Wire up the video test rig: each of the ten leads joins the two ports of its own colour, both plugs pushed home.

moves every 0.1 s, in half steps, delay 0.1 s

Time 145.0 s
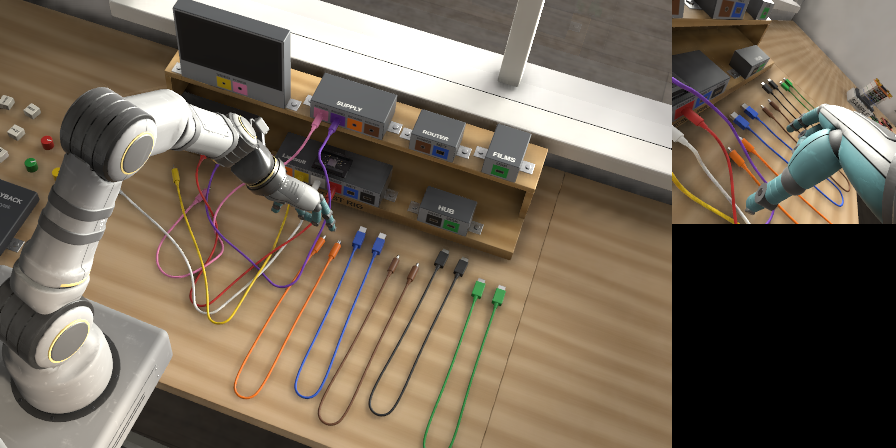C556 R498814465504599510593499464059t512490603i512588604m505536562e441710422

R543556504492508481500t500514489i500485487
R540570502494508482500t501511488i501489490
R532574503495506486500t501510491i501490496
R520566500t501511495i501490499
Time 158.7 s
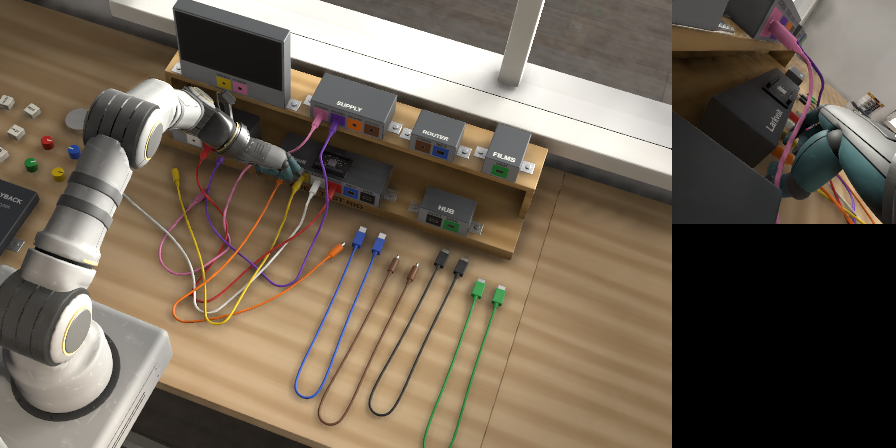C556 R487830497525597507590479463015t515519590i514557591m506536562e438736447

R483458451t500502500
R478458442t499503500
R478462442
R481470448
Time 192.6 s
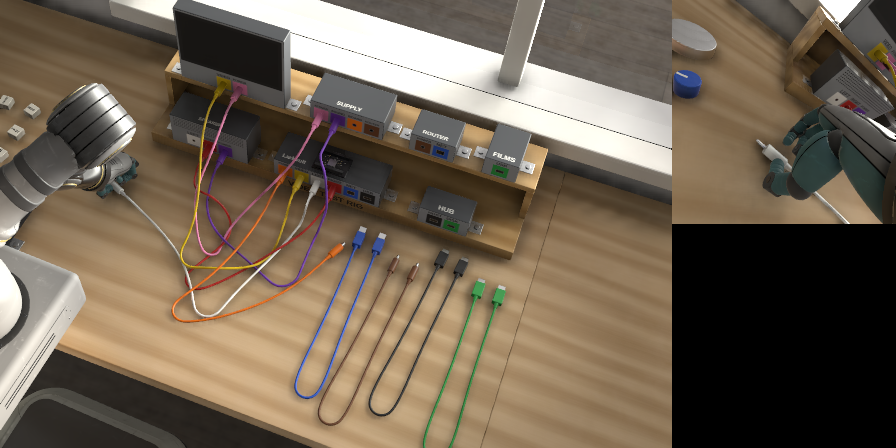C556 R414840498492599507569500573012t514523590i514557591m505537562e430728440

hold
hold
hold
Rt501504500i501495500
hold
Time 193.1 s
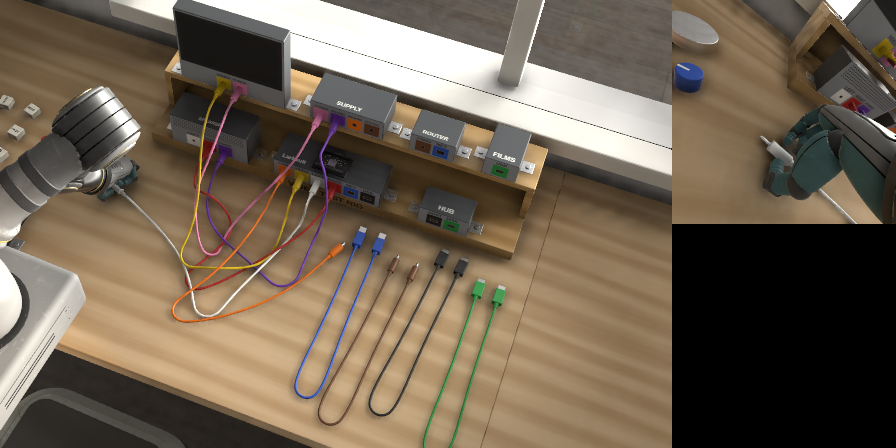C556 R414842498492599507569500573011t514523590i514556591m505537562e431731441

hold
Rt500502500i500495500
Rt500502500i500495500
Ri500495500
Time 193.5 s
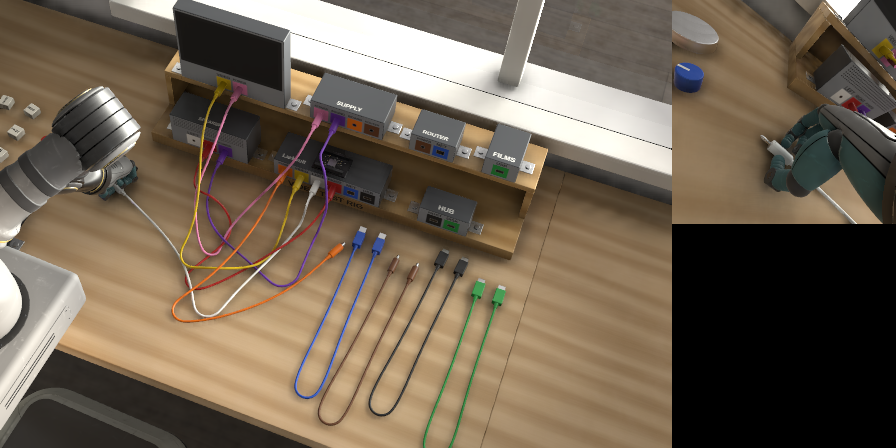C556 R414842498492599507569500573004t515527590i515551592m505537562e431731441

Rt500502500i501495500
Rt500504497i501494496m500500499
Rt501512493i502488492m500500497
Rt503518489i504484488
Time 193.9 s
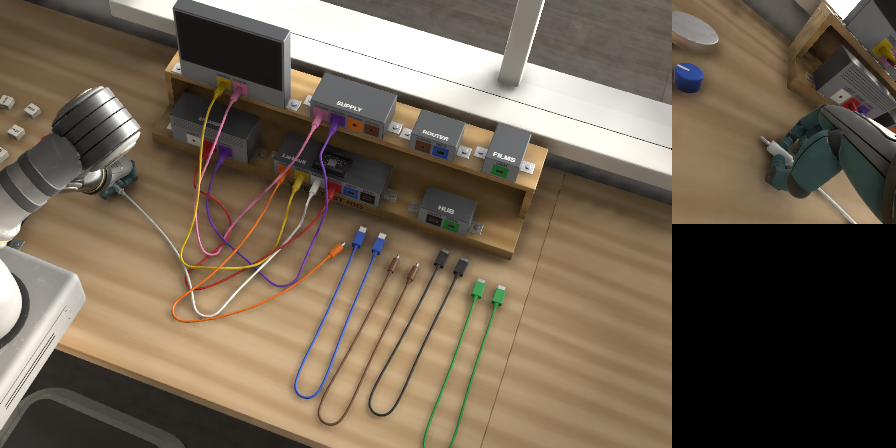C556 R414842498492599507569500573002t515528590i516547591m505537561e431731441

Rt502517490i503485489m500500497
R502502500t502518490i502483488m500500497
R502504500
Rm500500497
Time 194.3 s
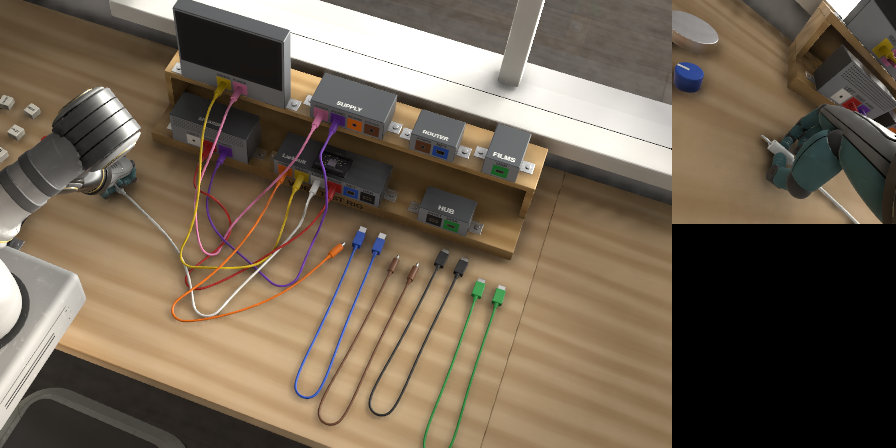C556 R414842498492599507569500573000t515529589i516547591m505537558e431731441

hold
hold
R500478500m500500498
R502456500500504498500
R508438499496516496500
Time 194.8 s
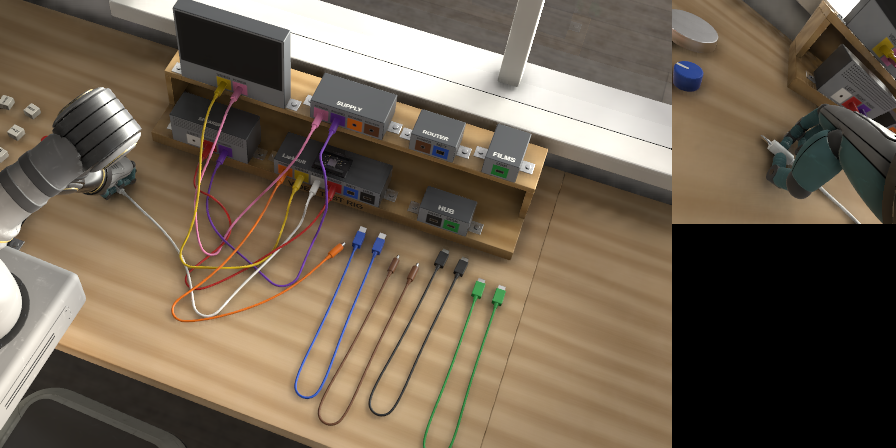C556 R414842498492599507569500573000t515529589i516547591m505537555e431730441

R516438496493528495500m500501498
R520454498491536493500
R524474496491542493500
R526488495491544493500
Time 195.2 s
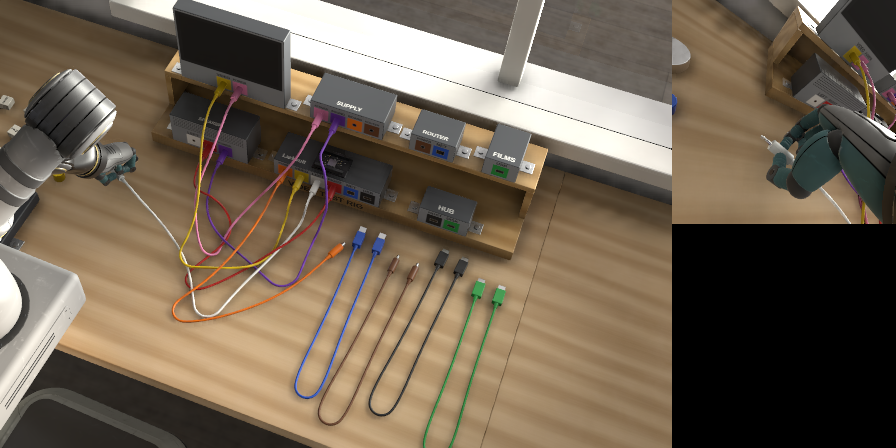C556 R417831497496600505578500562001t515529589i516547591m505538553e424721439

R526492495493546493500
R526492495497546492500
R527492493499546492500
R531492493501546492500
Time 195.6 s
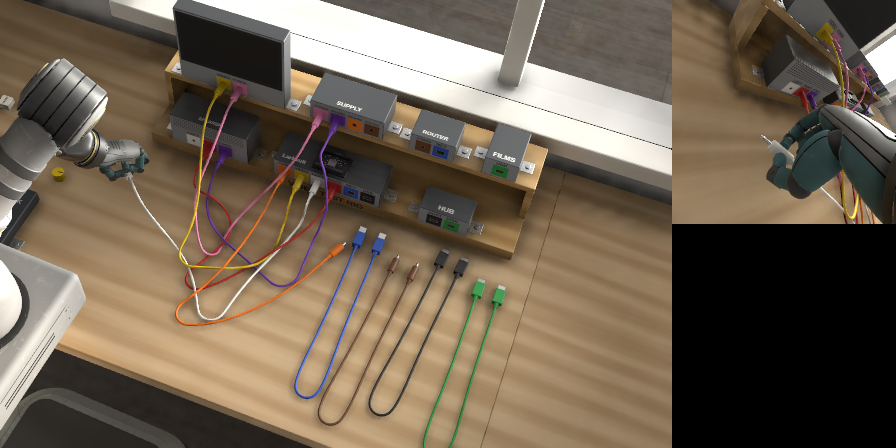C556 R421830496501600501593498538001t515529589i516547591m505538552e422721443

R531492493501544492500
R533494493501544490500
R533494491503544488500
R535494490504544483500
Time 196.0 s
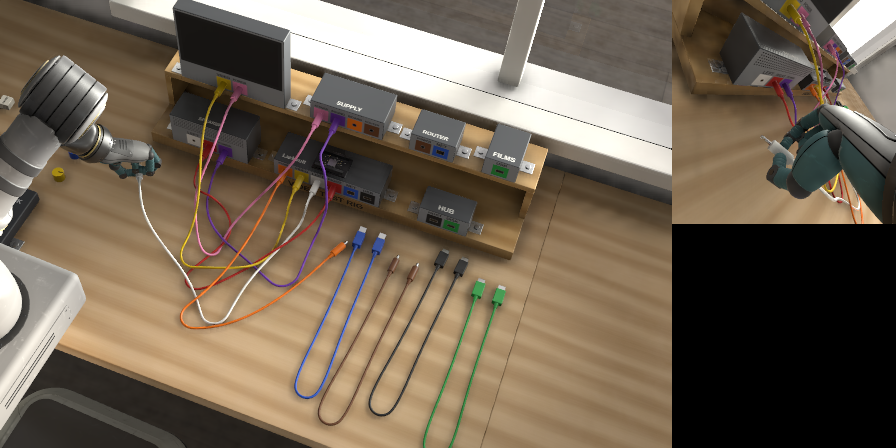C556 R427828495507600501599493510001t515529590i516547591m505538552e422722446

R535492488506542481500
R535494488508540479500
R533496491508538479500
R530504497506534481500
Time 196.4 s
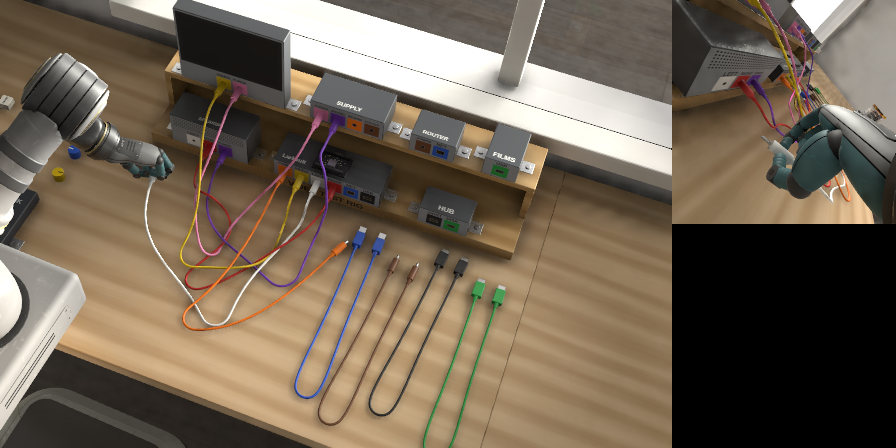C556 R434827493518598501597483483001t515529590i516547591m505538552e421725449

R524510504505526485500
R517510504501516492500
hold
R502502500500502498500
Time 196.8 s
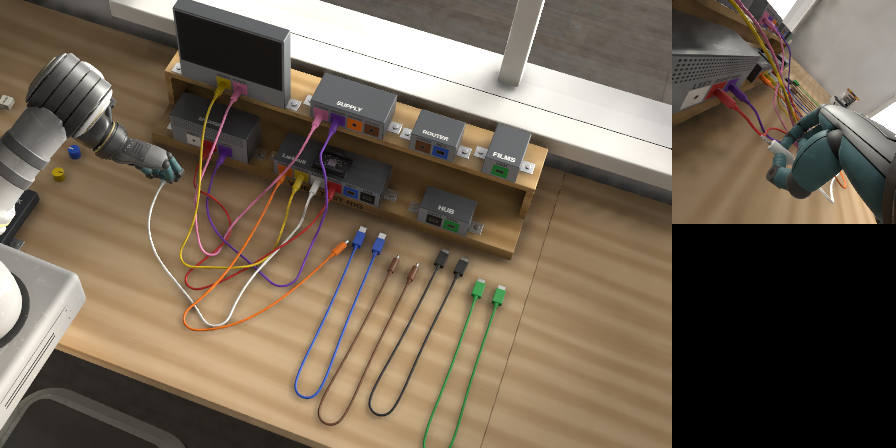C556 R439828493527596500590474465001t515529590i516547591m505538552e421730454

hold
hold
R507506513500500498500e505514506
R513514529500500496500e504528516
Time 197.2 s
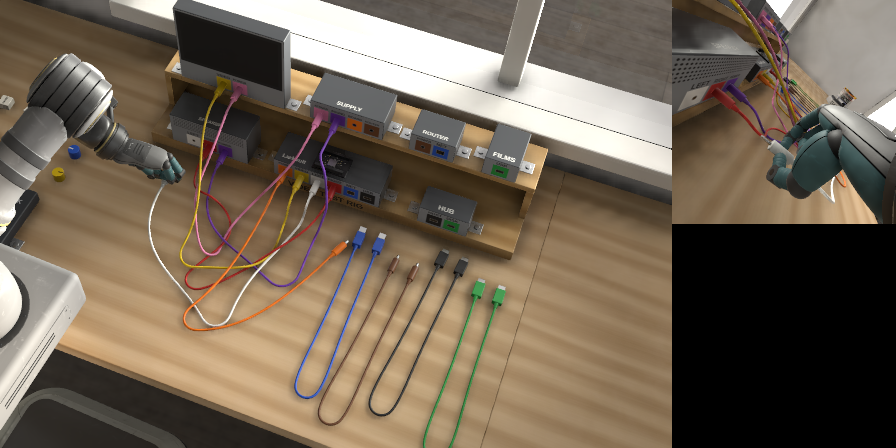C556 R439829493528596500590474465001t515529590i516547591m505538552e421730454

R519520544501500494500
R519522550501498492500
R519516550
R519510548500498496500t504517490
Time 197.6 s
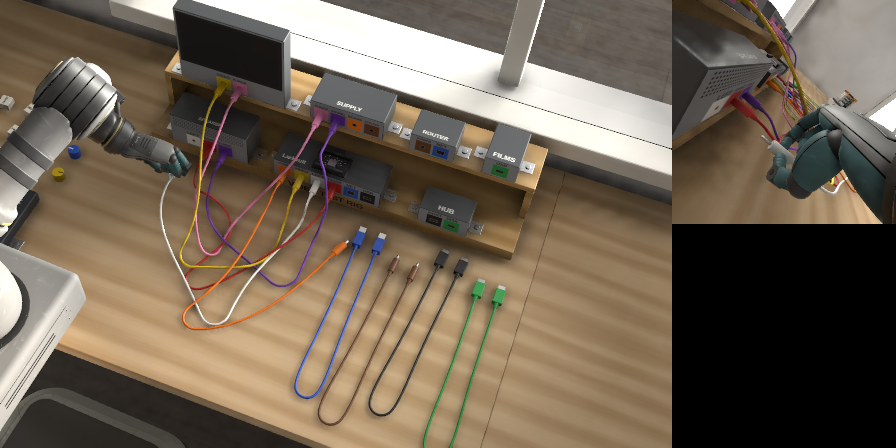C556 R441832500531595500589471465001t514529589i516547591m505538552e421736458

R518504540500500498500
R513500531
R508498517
R503498508
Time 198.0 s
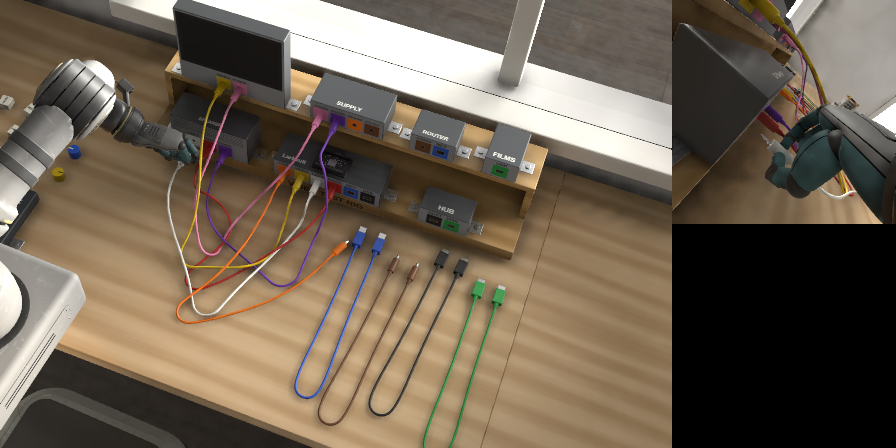C556 R445833508533594500588469465001t516529590i516547591m505538552e419741462

hold
hold
hold
R500500504
R499502508
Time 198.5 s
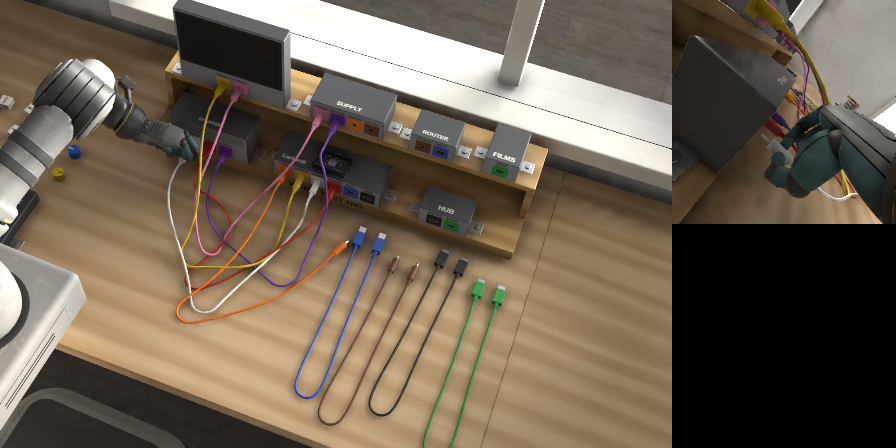C556 R445833508533594500589469465001t516529590i516547591m505538552e419741462

R501502512
R503500512
R505498512
R503498512
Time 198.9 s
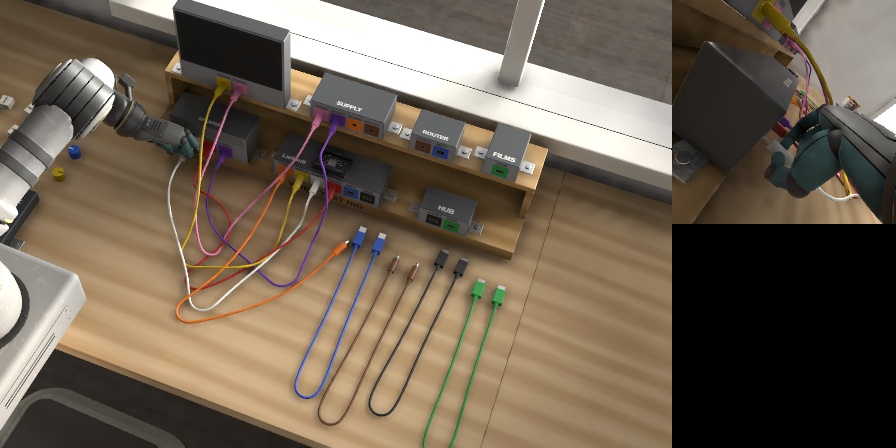C556 R445833511533594500589469465001t517529590i516547591m505538552e418742463

R503500508
hold
hold
hold
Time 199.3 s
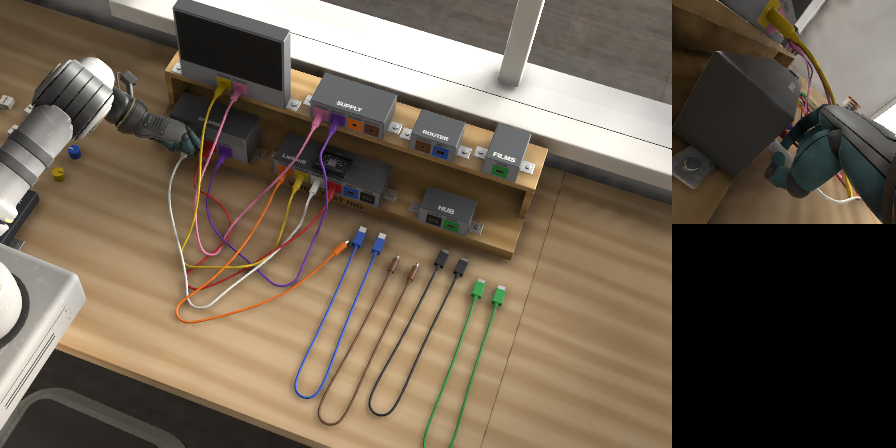C556 R445833512533594500589469465001t517529590i516547591m505538552e418743463

R503500508t502522486i505479483
R503500514t502523485i505478482
R502500520t503524484i506477481
R500500524t503524484i506477480
R501502526e497518508
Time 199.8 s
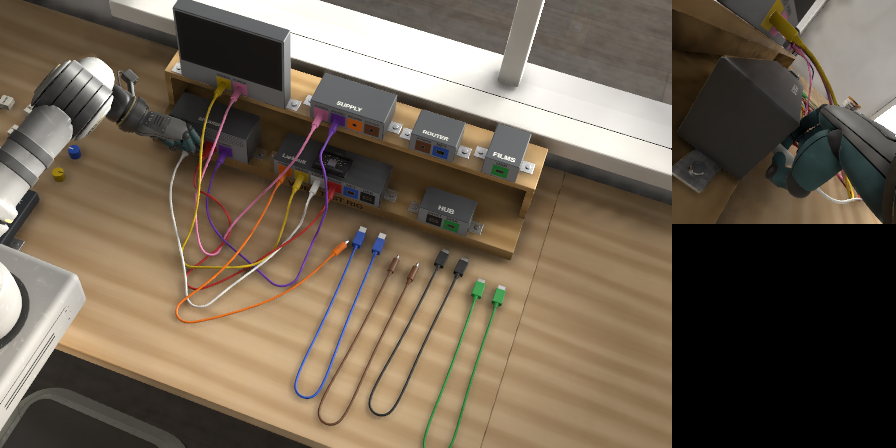C556 R446833513533594500588469465000t515530590i515547592m505538552e417744464

R501502530
R499504526
hold
hold
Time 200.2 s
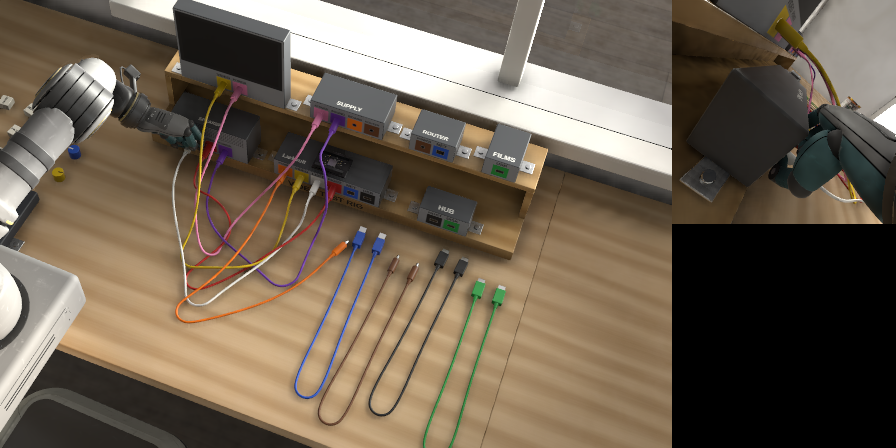C556 R446833515533594500588469464000t513531590i515548592m505538552e418745465

hold
R499500508t507526479i508473475
R500498498500500500500t506521485i506477482
Rt502508496i502490496
R500500500t499500500i500500501
